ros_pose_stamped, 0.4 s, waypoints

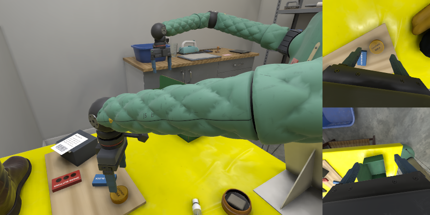R 795 -153 1011, -10 10 -99, -70 -72 0, 100. L 830 509 852, -1 0 -100, -7 100 0, 82. Base. Camera 634 873 1267, 15 -89 -44, -99 -16 -1
right_pose: {position: {x: 0.7950, y: -0.1529, z: 1.0113}, orientation: {x: -0.924, y: 0.376, z: 0.065, w: 0.025}}
right_gripper: {position: 0.0997}
left_pose: {position: {x: 0.8300, y: 0.5090, z: 0.8521}, orientation: {x: 0.033, y: -0.999, z: 0.001, w: 0.003}}
left_gripper: {position: 0.0823}
base: {forward: 0.0000, left: 0.0000, turn_left: 0.000}

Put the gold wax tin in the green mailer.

right_pose: {position: {x: 0.7948, y: -0.1530, z: 1.0117}, orientation: {x: -0.924, y: 0.376, z: 0.065, w: 0.025}}
left_pose: {position: {x: 0.8304, y: 0.5137, z: 0.8402}, orientation: {x: 0.055, y: -0.998, z: 0.002, w: 0.000}}
